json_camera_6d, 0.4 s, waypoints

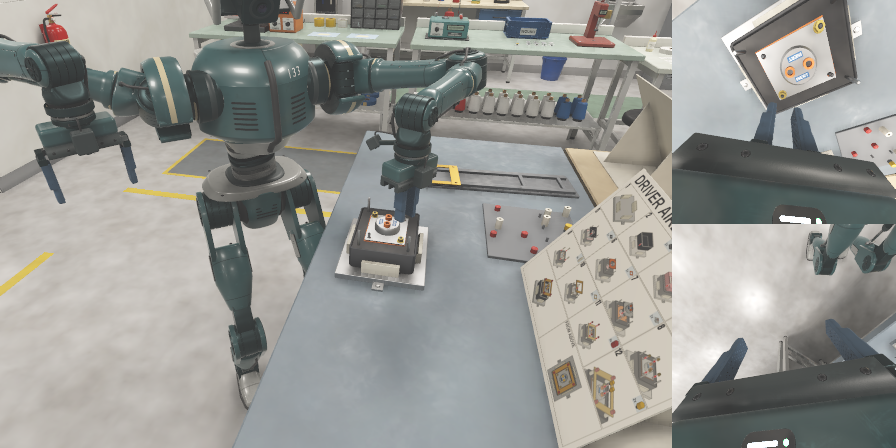R -428 -69 761, -1 83 56, 79 -34 51, 110. L 141 -23 867, 0 84 54, 77 -34 54, 22. Base. Camera 604, 1 -83 -56
{"right": {"position": [-0.428, -0.069, 0.761], "rotation": [-0.612, -0.447, 0.652, 0.790, -0.337, 0.511], "gripper": 0.110}, "left": {"position": [0.141, -0.023, 0.867], "rotation": [-0.636, -0.421, 0.646, 0.771, -0.343, 0.536], "gripper": 0.022}, "base": [0.000, 0.000, 0.000]}

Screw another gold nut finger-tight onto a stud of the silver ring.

{"right": {"position": [-0.428, -0.069, 0.761], "rotation": [-0.606, -0.450, 0.656, 0.796, -0.332, 0.507], "gripper": 0.110}, "left": {"position": [0.158, -0.026, 0.868], "rotation": [-0.973, -0.091, 0.210, 0.226, -0.537, 0.813], "gripper": 0.021}, "base": [0.000, 0.000, 0.000]}
